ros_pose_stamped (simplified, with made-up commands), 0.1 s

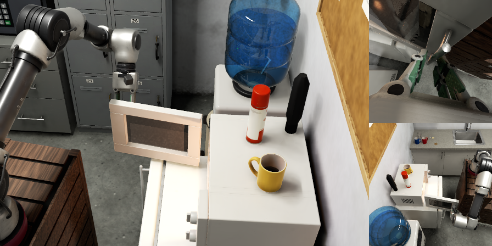R 462 445 845, 7 -56 -83, -99 -13 0, 26. Camera 882 -700 1936, -13 72 -68, 98 20 2
pose: {position: {x: 0.4622, y: 0.4454, z: 0.8447}, orientation: {x: 0.718, y: -0.630, z: 0.221, w: 0.196}}
gripper: {position: 0.0258}

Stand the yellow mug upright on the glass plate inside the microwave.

pose: {position: {x: 0.4616, y: 0.4578, z: 0.8577}, orientation: {x: 0.710, y: -0.645, z: 0.216, w: 0.184}}
